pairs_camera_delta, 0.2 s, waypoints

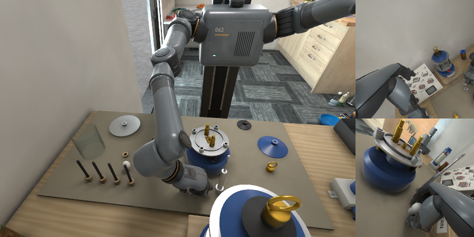R 46 223 551, 1 75 66, 100 -5 4, 33, tips 17 23 123, 26 73 124, 6 73 124, -13 40 67. L 324 -167 274, 2 75 67, 8 -67 74, 96, tips 17 13 122, 29 -106 123, 6 -107 125, -18 -107 121. Base. Camera 562, -2 -75 -66

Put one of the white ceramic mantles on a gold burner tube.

R: position x=+0 y=+0 z=+0 grip=-7 thumb thumb_x=+0 thumb_y=+3 thumb_z=+0 index index_x=+0 index_y=-4 index_z=+0 middle middle_x=+0 middle_y=-4 middle_z=+0 ring ring_x=+0 ring_y=+0 ring_z=+1 | L: position x=+0 y=+0 z=+0 | base forward=+0 left=+0 turn_left=+0.0
